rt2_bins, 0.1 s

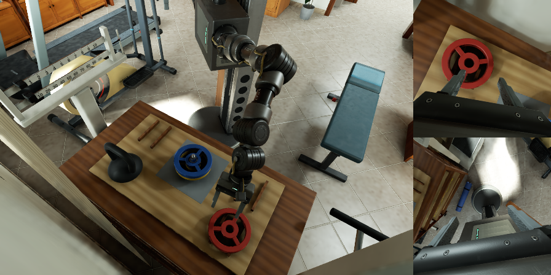R 317 10 389, 0 0 -100, 0 -100 0, 110. L 285 902 103, 34 32 -89, 78 -62 8, 73. Base. Camera 445 1147 854, -19 -58 -79, -96 26 4

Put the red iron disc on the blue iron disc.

0 128 128 128 128 128 128 0 126 136 126 139 123 121 86 128 128 128
